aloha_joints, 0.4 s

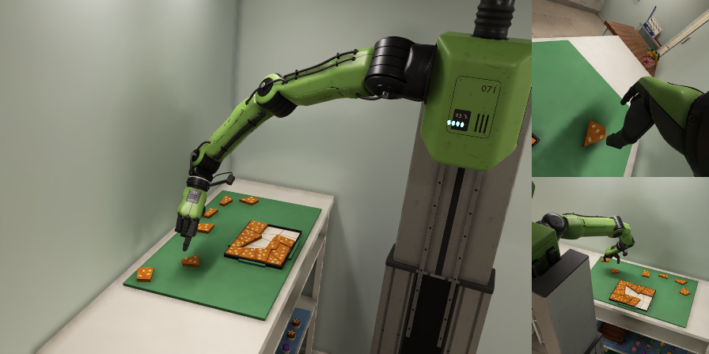R joints -53 61 46 50 42, 91 -637 947, 8 -13 -99, 95 32 3, 47, tips 15 4 124, 15 89 126, 6 43 74, -10 40 66. Torso joints 926. Base. Camera 1148 25 1618, -86 -37 -36, -42 91 7
[-0.931, 1.070, 0.802, 0.867, 0.730, 0.49, 0.015, 0.004, 0.124, 0.015, 0.089, 0.126, 0.006, 0.043, 0.074, -0.010, 0.040, 0.066, 0.926, 0.000, 0.000, 0.000]

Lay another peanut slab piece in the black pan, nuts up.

[-0.781, 1.135, 0.749, 0.793, 0.553, 0.49, 0.015, 0.004, 0.124, 0.015, 0.089, 0.126, 0.006, 0.043, 0.074, -0.010, 0.040, 0.065, 0.926, 0.000, 0.000, 0.000]
